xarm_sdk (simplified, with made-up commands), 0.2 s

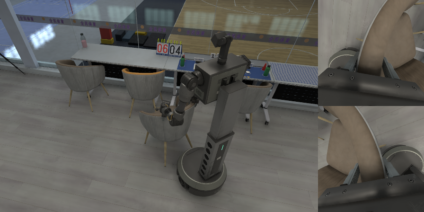R 417 -92 777, 17 1 -99, -73 -67 -14, 63. L 404 276 777, 17 -1 -99, 77 -62 13, 63. Base. Camera -877 1033 2269, 65 -36 -67, -48 -88 0
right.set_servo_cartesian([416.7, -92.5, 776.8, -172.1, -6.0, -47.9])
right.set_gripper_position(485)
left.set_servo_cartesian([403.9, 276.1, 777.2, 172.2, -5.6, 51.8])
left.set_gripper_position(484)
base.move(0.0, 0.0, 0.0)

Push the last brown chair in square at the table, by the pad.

right.set_servo_cartesian([414.5, -95.3, 781.3, -172.0, -6.0, -48.1])
right.set_gripper_position(231)
left.set_servo_cartesian([405.2, 274.4, 787.0, 172.2, -5.9, 51.1])
left.set_gripper_position(229)
base.move(38.2, -1.9, -6.1)
